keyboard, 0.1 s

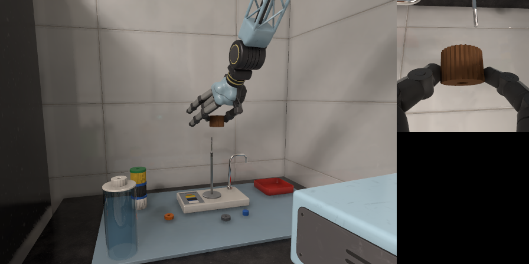R 69 74 963, -27 70 66, -95 -8 -30, 48, tips 0 -38 175, 30 98 175, 0 34 177, -30 99 175. Camera 415, 0 13 99, 100 1 0

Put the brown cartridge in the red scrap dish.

> d20 f1 w12 e1 x15
